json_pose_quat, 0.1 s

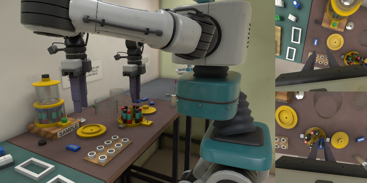R 372 -37 99, 0 0 -100, 0 -100 0, 24. L 417 260 148, 0 0 -100, 39 -92 0, 43. Base. Camera -83 740 367, 48 -84 -25, -87 -49 -2
{"right": {"position": [0.372, -0.037, 0.099], "rotation": [0.001, -1.000, 0.001, -0.001], "gripper": 0.024}, "left": {"position": [0.417, 0.260, 0.148], "rotation": [0.002, 0.980, 0.198, -0.001], "gripper": 0.043}, "base": [0.000, 0.000, 0.000]}

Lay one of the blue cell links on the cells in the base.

{"right": {"gripper": 0.021}, "left": {"position": [0.425, 0.286, 0.122], "rotation": [-0.002, 0.993, 0.120, -0.001]}}
